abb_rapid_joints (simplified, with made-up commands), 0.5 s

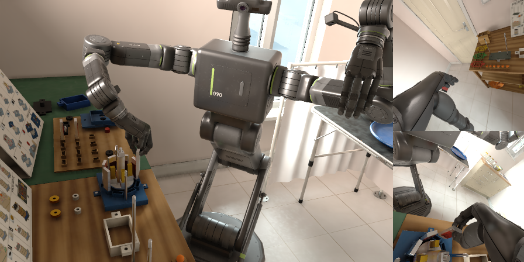R joints 105 47 -106 92 135 -72 -78, 438 -164 168, -1 1 -100, -38 93 2, 5, tips 15 36 124, 24 55 126, 6 56 125, -10 43 56, -22 42 51. L joints 110 62 -47 91 80 -115 24, 421 398 476, 0 0 -100, -100 0 0, 96, tips 15 12 123, 21 -106 124, 4 -106 125, -13 -107 122, -28 -104 102. Torso joints 275. Base. Camera 1345 381 816, -82 -32 -47, -40 91 8
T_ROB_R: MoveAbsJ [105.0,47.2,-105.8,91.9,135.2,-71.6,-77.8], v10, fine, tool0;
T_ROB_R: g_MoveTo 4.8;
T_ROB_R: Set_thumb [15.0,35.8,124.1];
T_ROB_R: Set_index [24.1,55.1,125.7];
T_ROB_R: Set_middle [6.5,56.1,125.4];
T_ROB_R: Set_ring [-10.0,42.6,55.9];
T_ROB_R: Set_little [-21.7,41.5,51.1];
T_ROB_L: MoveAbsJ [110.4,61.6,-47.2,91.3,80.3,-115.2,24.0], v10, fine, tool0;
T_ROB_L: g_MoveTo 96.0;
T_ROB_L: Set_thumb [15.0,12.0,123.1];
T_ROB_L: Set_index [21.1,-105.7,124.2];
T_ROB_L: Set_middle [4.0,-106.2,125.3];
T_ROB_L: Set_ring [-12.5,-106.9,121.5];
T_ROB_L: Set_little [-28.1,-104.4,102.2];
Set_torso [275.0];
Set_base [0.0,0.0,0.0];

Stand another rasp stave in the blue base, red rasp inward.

T_ROB_R: MoveAbsJ [102.0,46.9,-108.0,91.8,134.0,-67.8,-80.3], v80, fine, tool0;
T_ROB_R: g_MoveTo 0.0;
T_ROB_R: Set_thumb [16.9,52.7,117.8];
T_ROB_R: Set_index [21.7,45.2,122.0];
T_ROB_R: Set_middle [5.7,48.6,121.1];
T_ROB_R: Set_ring [-10.6,42.1,56.3];
T_ROB_R: Set_little [-21.0,40.7,51.9];
T_ROB_L: MoveAbsJ [110.6,61.5,-47.2,91.1,80.2,-115.3,23.9], v10, fine, tool0;
Set_torso [274.2];
Set_base [0.0,-0.1,0.0];
